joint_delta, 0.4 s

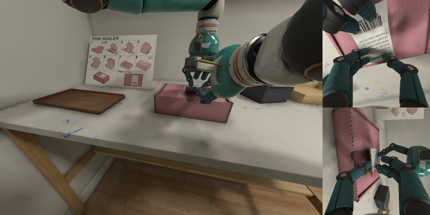R joints 61 41 -57 132 -4 -83 75, 506 -26 907, 87 28 -41, 43 0 90, 21, tips 0 -20 145, 12 18 147, -12 19 146. L joints 102 17 -57 50 -107 97 120, 591 -29 884, -1 0 -100, 36 93 0, 29, tips 0 23 145, 12 -24 147, -12 -22 146. Torso joints 426. Base. Head 12 28. Camera 191 19 988, 86 18 -47, 21 -98 0

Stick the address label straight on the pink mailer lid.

R498499499508499493500485t500504498i500500500m500500500 L496498495501495494504506t500501500i500492503m500500500 B500500500
